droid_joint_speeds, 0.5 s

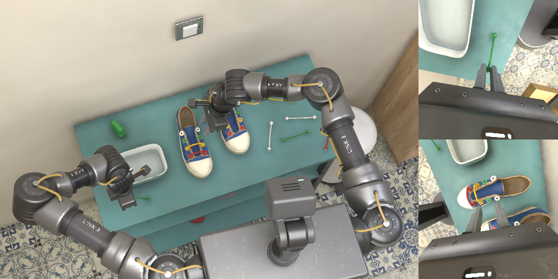R joints 96 1 -112 77 -51 15 79, 560 50 947, -1 31 -95, 100 3 0, 28. L joints 95 51 -122 123 -63 -12 76, 402 335 881, 0 -3 -100, -99 -15 0, 10. Torso joints 780. Base. Camera -175 261 2674, 37 -11 -92, -23 -97 3

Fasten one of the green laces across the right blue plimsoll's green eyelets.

[0.00, 0.00, 0.00, 0.00, 0.00, 0.00, 0.00, 0.74, 0.30, -0.07, 0.29, -0.05, 0.01, 0.54, 0.06, 1.00, -0.001, 0.000, 0.000, 0.000]
